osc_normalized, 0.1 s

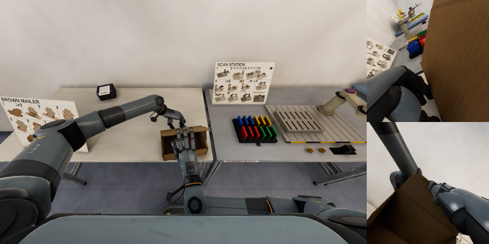R 375 1 166, 79 9 -60, 60 7 80, 29, tips 58 103 74, 34 144 94, 6 153 101, -22 146 95. L 567 38 73, -13 -11 -99, -17 98 -9, 30, tips 17 -23 124, 26 -70 125, 6 -70 124, -15 -70 121. Base. Head 0 51. Camera 125 0 673, 63 0 -78, 0 -100 0

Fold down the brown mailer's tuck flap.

[-0.005, -0.002, -0.046, -0.001, -0.060, 0.000, 0.42, 0.000, 0.000, 0.000, 0.000, 0.006, -0.001, 0.000, 0.000, 0.000, 0.000, 0.000, 0.000, 0.000, 0.000, 0.000, 0.000, 0.000, 0.000, 0.38, 0.000, 0.000, 0.000, 0.000, -0.004, -0.006, 0.000, 0.000, 0.000, 0.000, 0.000, 0.000, 0.000, 0.000, 0.000, 0.000, 0.000]
